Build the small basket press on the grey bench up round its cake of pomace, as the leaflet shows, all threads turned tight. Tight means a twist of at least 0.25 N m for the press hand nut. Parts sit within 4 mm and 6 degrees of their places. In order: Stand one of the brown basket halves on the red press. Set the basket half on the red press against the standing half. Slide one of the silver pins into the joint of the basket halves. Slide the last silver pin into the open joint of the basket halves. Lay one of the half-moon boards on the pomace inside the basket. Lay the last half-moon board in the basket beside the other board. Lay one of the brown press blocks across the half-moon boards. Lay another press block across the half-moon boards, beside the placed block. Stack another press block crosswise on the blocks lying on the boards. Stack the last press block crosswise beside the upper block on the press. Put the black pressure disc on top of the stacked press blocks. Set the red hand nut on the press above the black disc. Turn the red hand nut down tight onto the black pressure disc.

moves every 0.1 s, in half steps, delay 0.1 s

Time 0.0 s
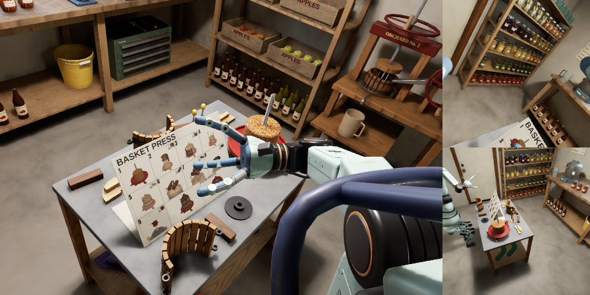C540 R500603371401507489489492599142t500418647i571541647m429541647e554560301

hold
R500496500
R500488500e502488500
R500476500e504472500
R500464500e506462500
R500456500e506460498
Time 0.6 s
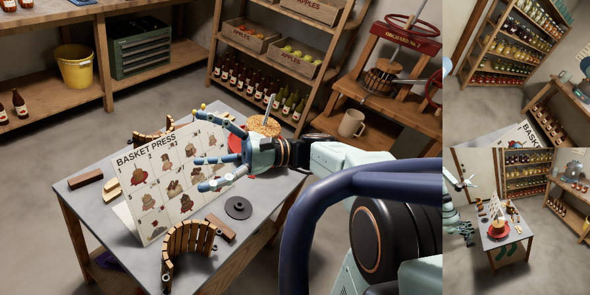C540 R500599371401507489489492599142t500418647i571541647m429541647e555557301

R500450500e504460494
R500452500e504460496
R500456500e504460498
R500456500e502460500
R498462500e502460502
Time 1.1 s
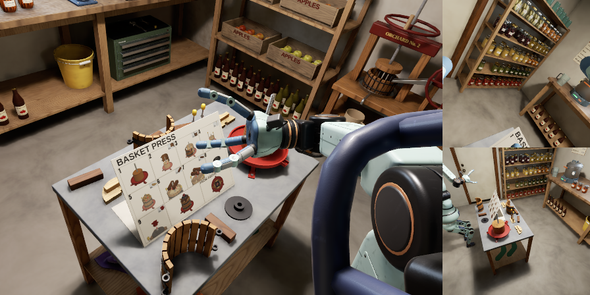C540 R500586371401507489489492599142t500418647i571541647m429541647e556546300

R498462500e502460502
R500458502e502458502
R500454502e502456500
R500456500e502456502
R500458500e502454502
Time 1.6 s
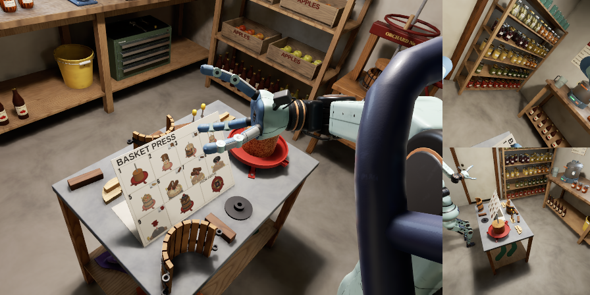C540 R500574371401507489489492599142t500418647i571541647m429541647e556534300

R500460500500500502500e502452504
R498460500e504452504
R498462500e504454504
R500468500500500498500e504454506
R500482500e504460510
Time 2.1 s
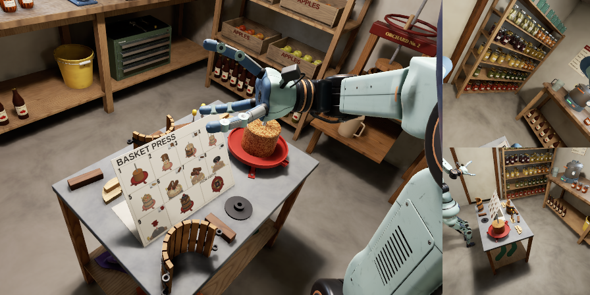C540 R500563371401506489489491599142t500418647i571541647m429541647e557521300

R500496500
hold
hold
R506494496
hold
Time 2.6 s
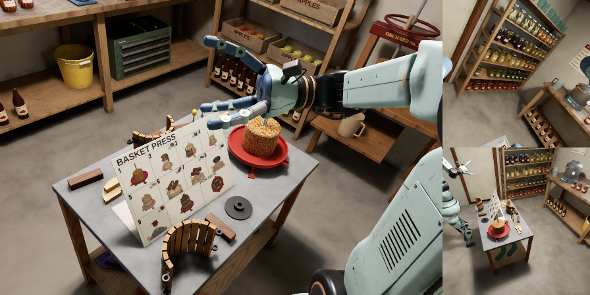C540 R501562371401507489489492599142t500418647i571541647m429541647e558516302

hold
B500499500
B501496499
B501492498
B501489497
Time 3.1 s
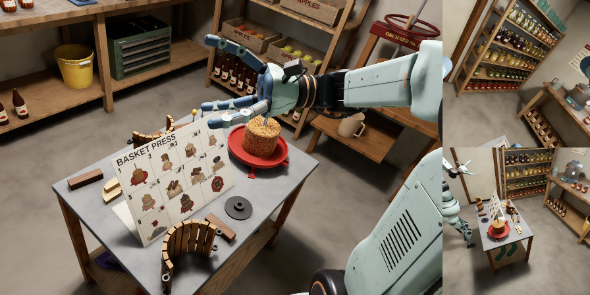C540 R501562372401507490489491599142t500418647i571541647m429541647e558516302

B501486496
B501483495
B502480494
B502477494
B502474493
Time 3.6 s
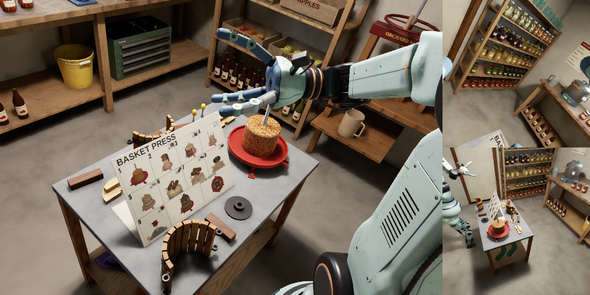C540 R506562381401507492491492599142t500418647i571541647m429541647e562516310

B502472492
B502471492
B503468492
B503466491
B503465490
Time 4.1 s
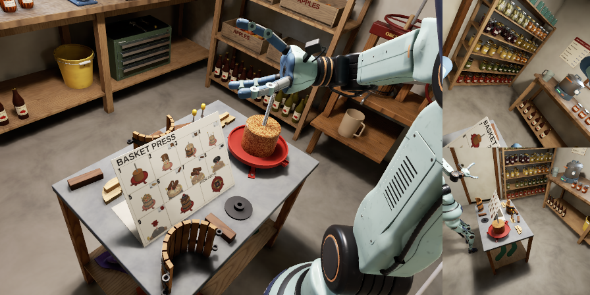C540 R516562397400507495494491599142t500418647i571541647m429541647e569516324

B503464490
B503462490
B503461489
B503461489
B503462490
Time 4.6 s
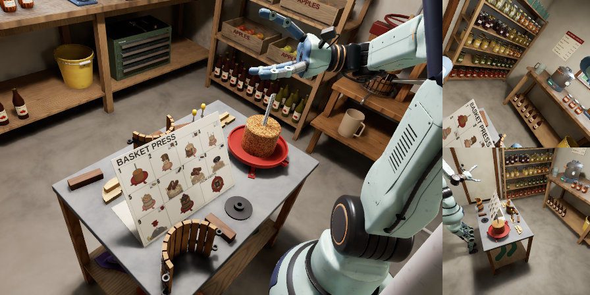C540 R529562418400507499498492600142t500418647i571541647m429541647e579516342

B503461490
B503461489
B503462489
B503464490
B503466491
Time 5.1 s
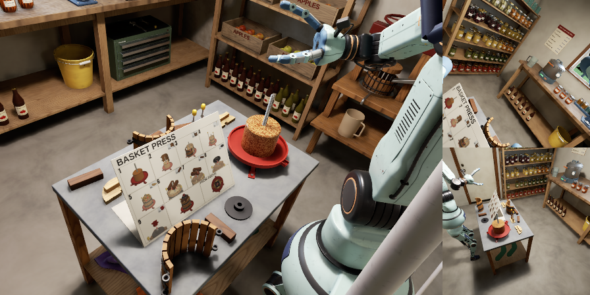C540 R543562439400507503502492600142t500418647i571541647m429541647e590516360

B503467491
B502468491
B502470492
B502472492
B502474493
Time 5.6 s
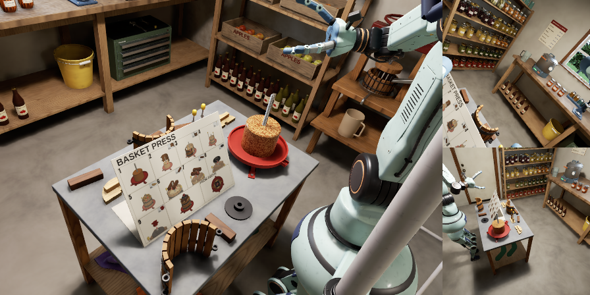C540 R555562455400507506505492600142t500418647i571541647m429541647e600516376

B502478494
B502481495
B502483495
B501486496
B501489497
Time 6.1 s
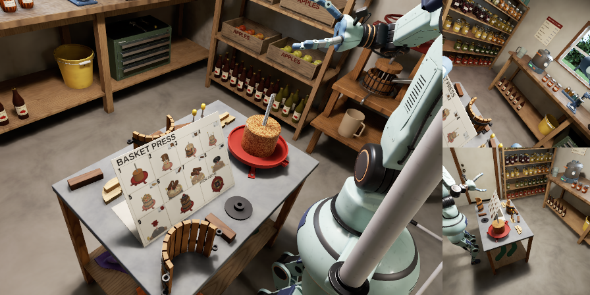C540 R563562465401507508507492599142t500418647i571541647m429541647e607516386

B501492498
hold
hold
hold
hold
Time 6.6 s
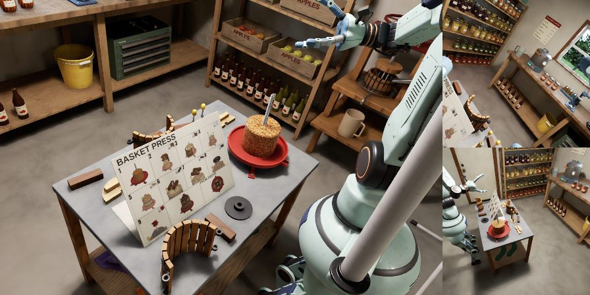C540 R565562468401507508508492599142t500418647i571541647m429541647e609516389

hold
R470514501500496496500t500503500i497498500m503498500
R436526500500492488500t500512500i490494500m510494500
R420534498501486468500i490494500m510494500
R418536498503482448500t500510499i491495499m509495499
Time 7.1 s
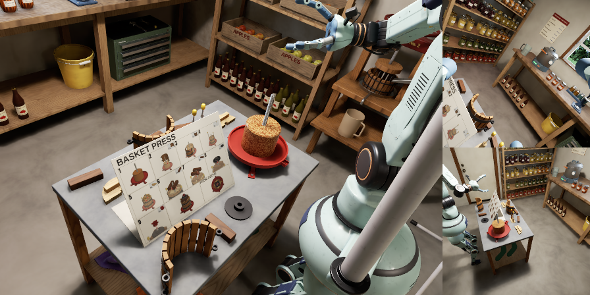C540 R556566468401514504503491600132t500426647i564537647m436537647e609516389

R424532496510478440500t500507499i491495499m509495499
R432528496518476439500t500506500i490495500m510495500
R440526498526474441500t500505500i489494500m511494500
R442526500533470447500t500506500i489494500m511494500
R444528497539470453500t500507500i490494500m510494500
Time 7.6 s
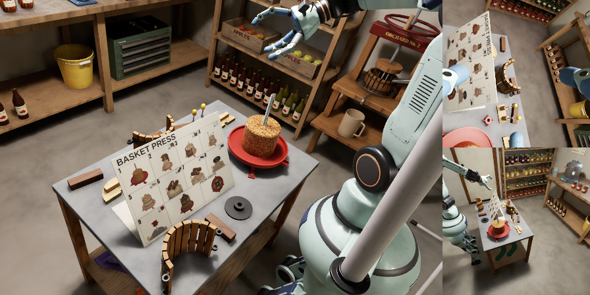C540 R538575466424564491474482595102t500437646i549529647m451529647e610516391

R448530497545470459500t500508500i490494500m510494500
R452530497551472465500t500509500i490494500m510494500
R454532497553472469500t500509500i490494500m510494500
R458532497555470475500t500509500i490494500m510494500
R460534497558468480500t500511500i490494500m510494500
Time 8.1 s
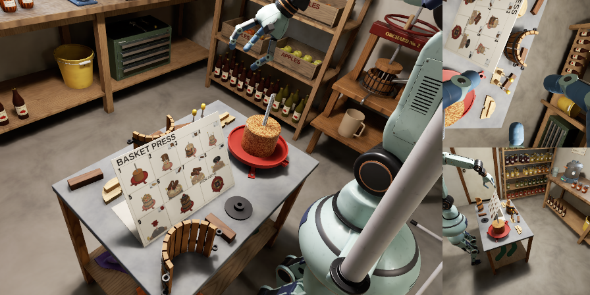C540 R525585467452587510440459569071t500450646i535520647m465520647e608517394

R462534497556464485500t500512500i490494500m510494500
R462534499552458485500t500512500i496497500m504497500
R462538501544452485500t500512500i496498500m504498500
R462540501536448483500t500506500i499499500m501499500
R462540503532444483500t500507497i487492495m513492495
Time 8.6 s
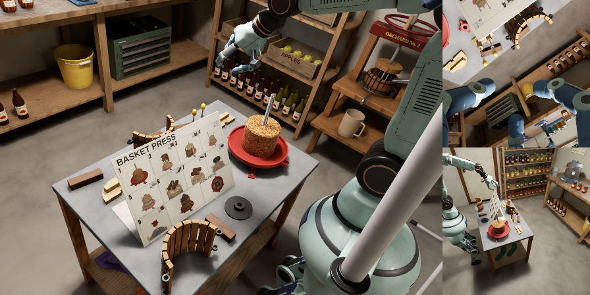C540 R514594467456584533415450515044t500467647i525514647m475514647e607517395

R464540503530442481500t500504500i499499500m501499500
R466540503530444481500t500509498i490494496m510494496
R466540503532444483500t500517494i482490490m518490490
R466540503532442481500t500500501i504503502m496503502
R466540505532444481500
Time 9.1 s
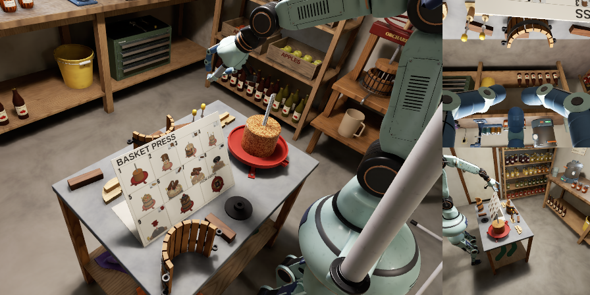C540 R503605468453582534416470455010t500482642i509505640m491505640e598519401

R464542505532444481500
R464544505531442479500
R464542505527444473500
R464542505523446467500
R464542505517448462500
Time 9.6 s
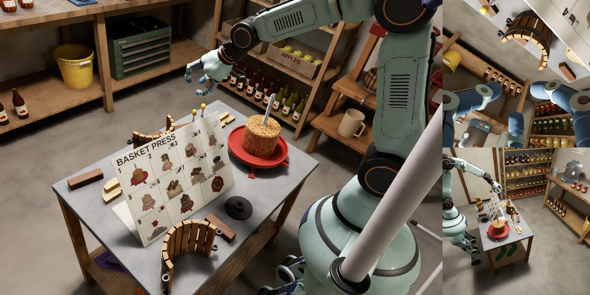C540 R493617470455584531450505414037t500474646i523513647m477513647e587523408

R464544505513448458500
R462546505513448458500
R462548507513448460500
R462552505511446462500
R462556505509444466500
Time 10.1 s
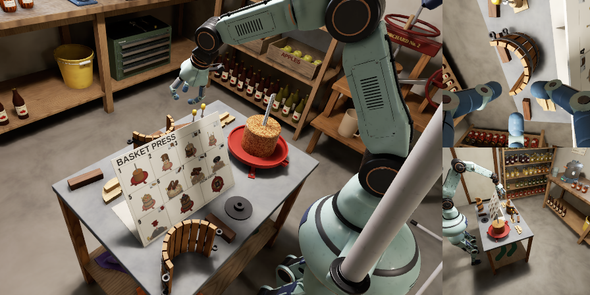C540 R484630471476594525504527404037t500474646i523513647m477513647e569534416

R462562507505442470500
R464568507501440474500
R470576507493442478500
R478580507488448482500
R484580506486460488500
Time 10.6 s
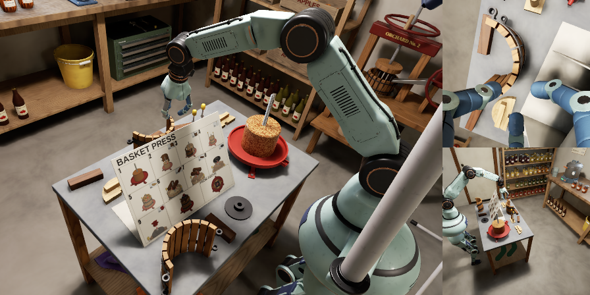C540 R475649472490598516560519422037t500473646i523513647m477513647e552551423

R488578504488470494500
R492564502492482498500
R498550502
R500528502500498502500
hold
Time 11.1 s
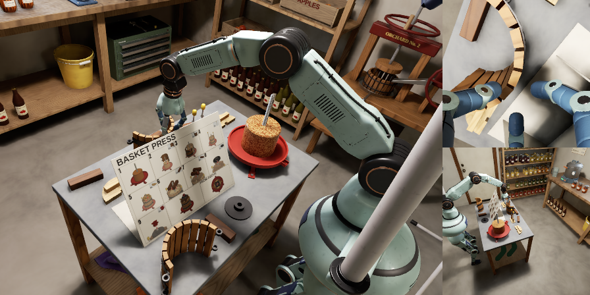C540 R472667473493600507575510434037t500473646i523513647m477513647e544566430

hold
hold
R496520500
R492540500500502502500
R492544502
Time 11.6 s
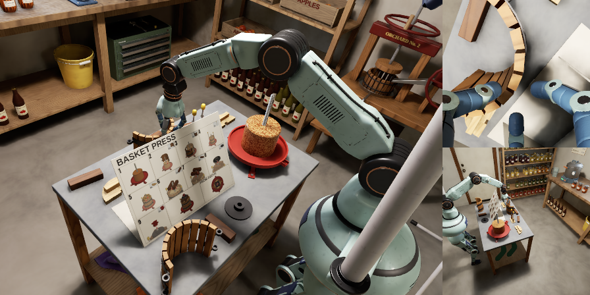C540 R472670473492599507575510434037t500473646i523513647m477513647e544567430

R496540502
R498536500
R498530500
R498516500
hold
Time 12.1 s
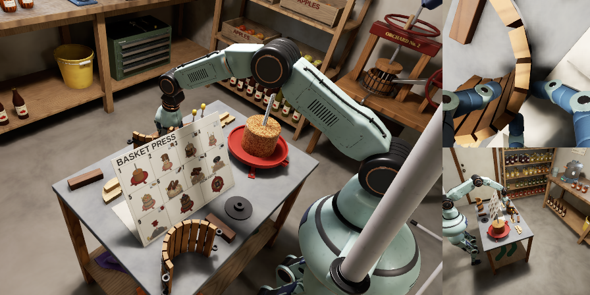C540 R471680474491599507574511434037t500473646i523513647m477513647e541574432

hold
hold
Rt500504500i495497500m505497500
hold
Rt500505500i495497500m505497500
Rt500505500i495497499m505497499
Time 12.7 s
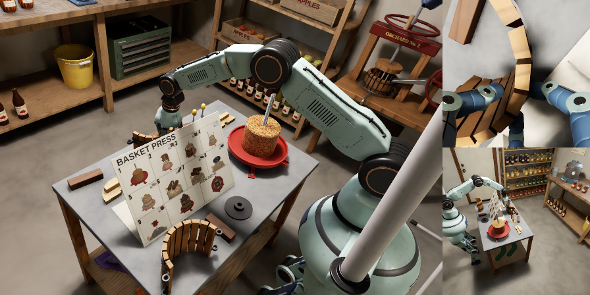C540 R471680474491599507574511434029t500477646i519511647m481511647e541574432

Ri495497500m505497500
Rt500504500i495497500m505497500
Rt500505500i496497500m504497500
Ri495497500m505497500
Rt500505500i499500499m501499499
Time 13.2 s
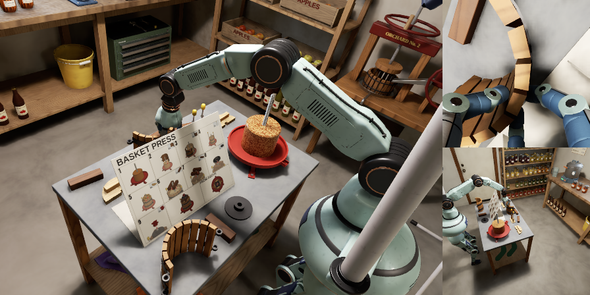C540 R471680474491599507574511434016t500483647i514508647m487508647e541574432

Rt500511494i484491490m516491490
Rt500523485i471482476m529483476
Rt500531477i464477465m536478465
Rt500531477i471478470m529478470
Ri472479471m526479473
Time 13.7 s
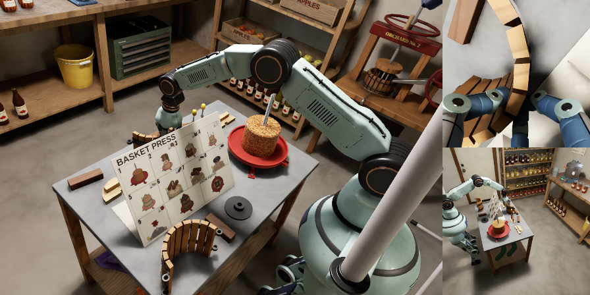C540 R471680474491599507574511434004t500485646i504507643m497507642e541574432

Rt500531479i471479470m527479472
hold
Rt500530479
hold
hold
hold
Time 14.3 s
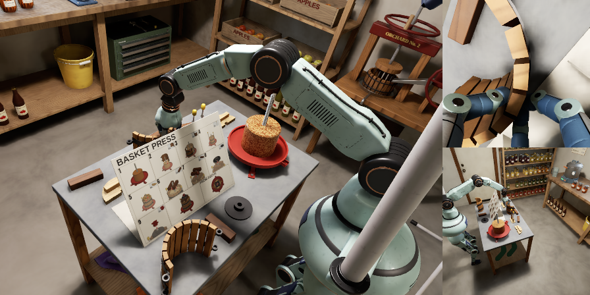C540 R471680474492599507574511434004t500485646i504507643m498507642e541574432

hold
R500470500
R502442500
R502428500
R502424500i471479469
R504414506
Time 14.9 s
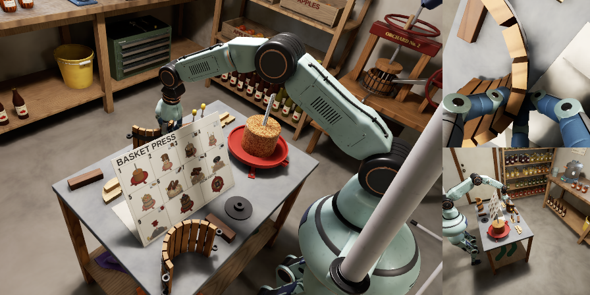C540 R471671474492599507574511434004t500485646i505507643m498507642e543569431

R508404514502502502500
R515390520502514502500m526479471
R519386524500528500500m527481472
R519392526500546500500t500523484i470484471
R519402526500560500500t500496505i502503505m495502506
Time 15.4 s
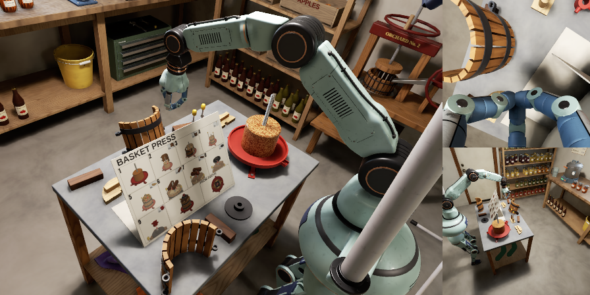C540 R474643477491599508567512426000t500493642i505501642m498502641e550556429

R521414525500566498500
R523428525500564498500t500498503i500502503m497501505
R525438529500562500500t500503500i495499500m502498501
R527450529500554500500t500505500
R516474518500530500500t500505500
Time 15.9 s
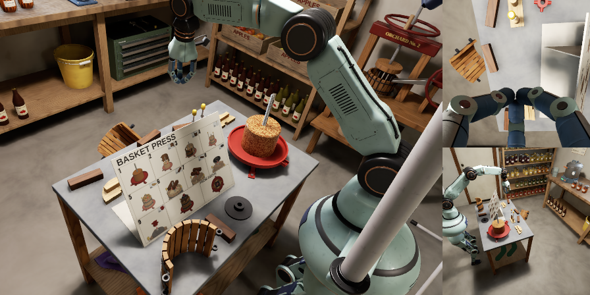C540 R481620485497599511514512402001t500490646i507504647m493504647e554552429

R504494504t500505500
Rt500504497i492496496m507496496
R500500500500500500500t500504497m508495496
Rt500504497
hold
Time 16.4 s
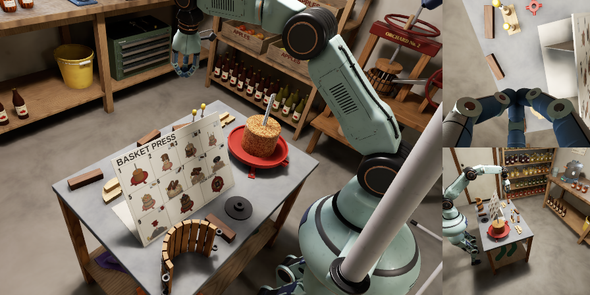C540 R483617487498599512501512401000t500492647i506503648m494504648e555552430

Rt500505498
hold
Ri493496496m506496496
hold
hold
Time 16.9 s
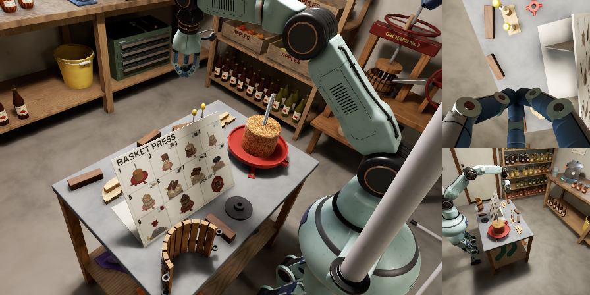C540 R483617487498599512501512401000t500492647i506503648m494503648e555552430

hold
hold
Ri494497496
hold
hold
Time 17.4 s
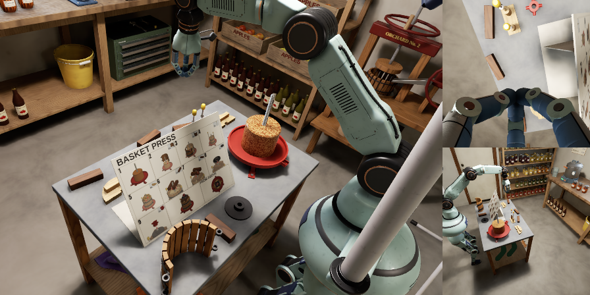C540 R483617487498599512501512401000t500492647i506503648m494503647e555552430

hold
Rt500504498
Rm505496497
hold
hold
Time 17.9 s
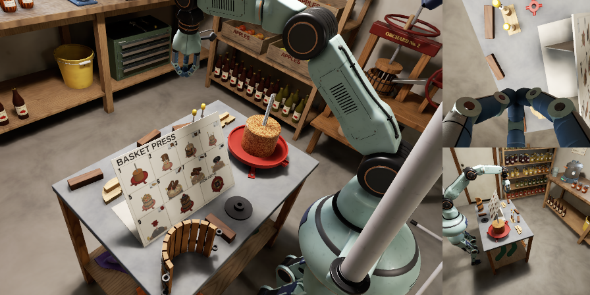C540 R483617487498599512501512401000t500492647i507503647m494503647e555552430

hold
hold
hold
Ri494496497
hold
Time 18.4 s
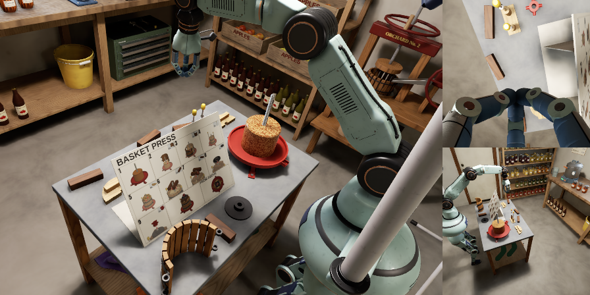C540 R483617487498599512501512401000t500492647i507503647m494503647e555552430

hold
hold
hold
hold
hold
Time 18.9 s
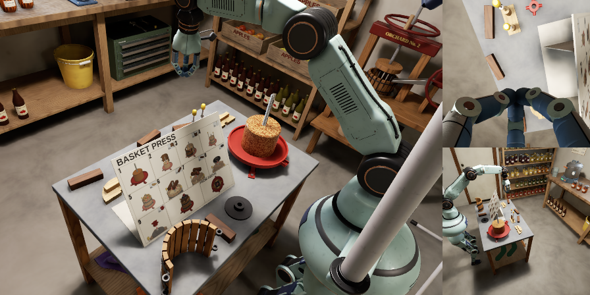C540 R483617487498599512501512401000t500492647i507503648m494503647e555552430

Ri495497497
Rm505497497
hold
hold
hold
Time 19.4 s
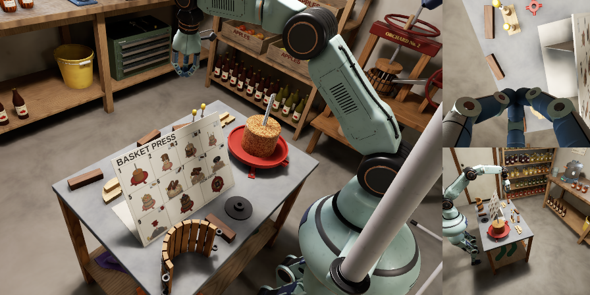C540 R483617487498599512501512401000t500492647i507503648m494503647e555552430

hold
hold
hold
Rt500504498
hold
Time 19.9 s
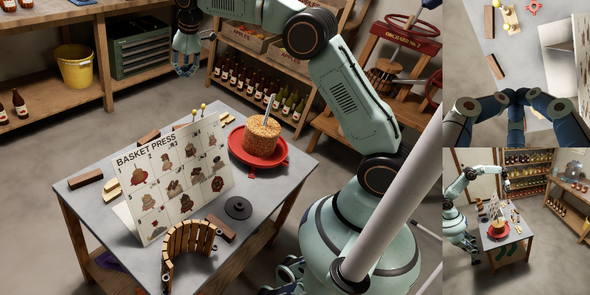C540 R483617487498599512501512401000t500492647i507503648m494503647e555552430

hold
hold
hold
hold
hold
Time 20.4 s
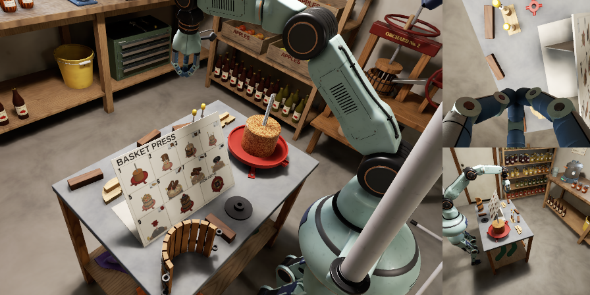C540 R483617487498599512501512401000t500492647i507503648m494503647e555552430

hold
hold
Rm504497497
hold
hold
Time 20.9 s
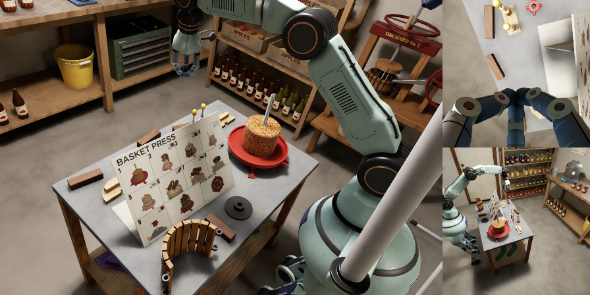C540 R483617487498599512501512401000t500492647i507503648m494503647e555552430

hold
R495500466500504502500t500503498i496497497m504497497
R492500432502508504500t500496499i503501498m497501499
R490496414506514516500t500485500i514507500m486507500
R486494408509522528500t500481500i519510500m481510500
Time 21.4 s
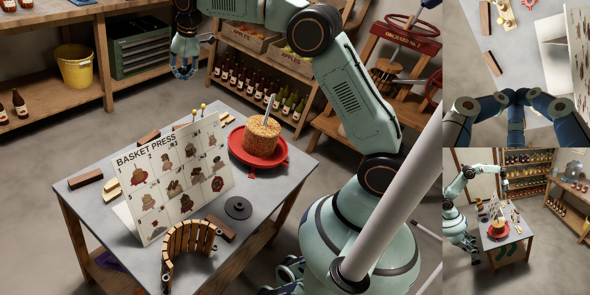C540 R482617480497599512497512401000t500491647i507503647m493503647e556548426

R488492406505534536500
R491494404499544544500i509506500m491506500
R500500406493546546500i503503500
R508504410487546546500i500501500m500501500
R514508414479544547500
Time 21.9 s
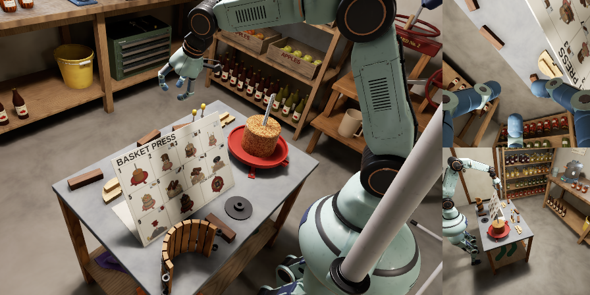C540 R478616454468593521461508408040t500472647i525513647m475513647e573529409

R518510414475542545500t500501500
R524512411469544535500
R528516407461548525500i499500500m501500500
R528520409454550517500
R526524411454550509500
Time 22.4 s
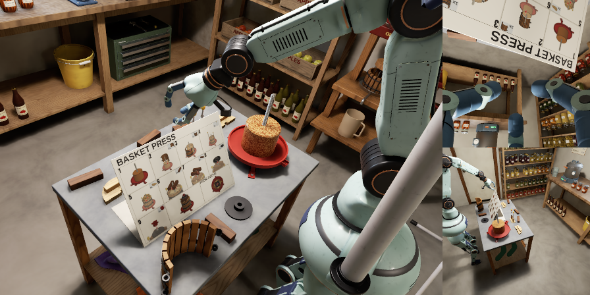C540 R483618430445581518430467436039t500473647i524513647m476514647e588521399

R524532411454550505500
R520540413454550501500
R514546422456548489500
R508550428459548477500
R502554436465548469500
